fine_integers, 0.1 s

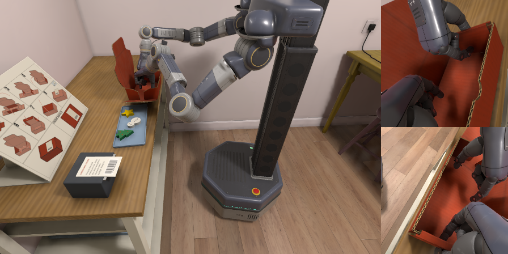R 573 -110 790, 3 -24 -97, -4 97 -24, 0, tips 15 35 123, 17 55 121, 7 46 59, -10 44 56, -22 42 51. L 550 33 798, 9 14 -99, -85 52 -1, 51, tips 15 -3 125, 15 -95 126, 7 -44 74, -10 -40 66, -21 -39 59. Base. Camera 177 931 1310, 13 -77 -63, -99 -15 -2
57256,-11023,79021,-713,30950,-3834,45,1514,3479,12328,1685,5490,12103,678,4557,5933,-976,4363,5576,-2218,4206,5121,54961,3258,79831,-14589,26102,1154,5080,1469,-335,12523,1497,-9460,12558,654,-4370,7391,-1019,-4043,6568,-2106,-3949,5933,0,0,0

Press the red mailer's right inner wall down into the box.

57351,-11437,77688,-595,31103,-3829,0,1717,5191,11729,1782,4970,12009,670,4509,6322,-982,4373,5553,-2177,4177,5165,55140,3556,82860,-15993,25514,1027,5421,1470,201,12480,1499,-9178,12506,655,-4369,7399,-1028,-4037,6545,-2140,-3964,5880,1,-6,-2
